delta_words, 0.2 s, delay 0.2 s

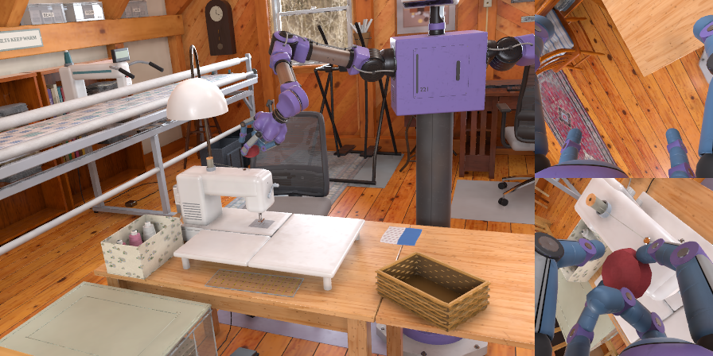R -106 466 1759, -63 67 39, 58 74 -33, 0, tips 0 -45 179, 34 0 181, 0 -26 114, -34 0 181. L 1012 299 1552, -8 91 -40, -98 1 22, 195, tips 0 110 179, 110 0 179, 0 -110 179, -110 0 179. Camera 856, -3 32 95, 100 9 0

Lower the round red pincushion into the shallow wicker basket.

R right 5 near 8 ccw 4i496500499m500500500r505500499 L right 0
